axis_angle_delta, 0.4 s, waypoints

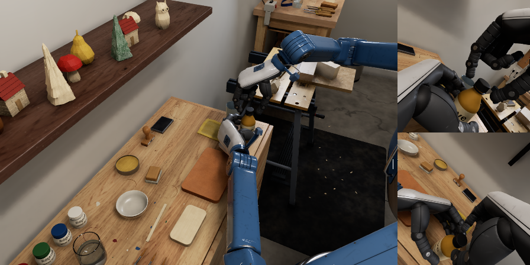R 614 -183 152, 0 -1 -100, 96 26 -1, 28, tips 21 32 176, 22 102 178, 9 62 106, -14 57 94, -30 56 84. L 612 -184 75, -22 -92 -33, -96 26 -7, 66, tips 21 -23 176, 30 -110 178, 6 -110 178, -17 -111 172, -40 -114 155. Camera 390 727 835, 32 -68 -66, -90 -43 0

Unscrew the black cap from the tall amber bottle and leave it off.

right position: -0.1 0.0 0.1; rotation: 0.03 0.00 1.00 31.5; gripper: 2.8; thumb: 0.0 0.0 0.0; index: 0.0 0.0 0.0; middle: 0.0 0.0 -0.1; little: 0.1 0.0 0.0
left position: 0.1 0.0 0.0; rotation: 0.29 -0.26 -0.92 1.0; gripper: 5.2; thumb: 0.1 -1.5 -0.2; index: -0.1 0.9 -0.1; middle: 0.0 0.6 -0.1; ring: 0.0 0.3 0.0; little: 0.1 0.3 0.0
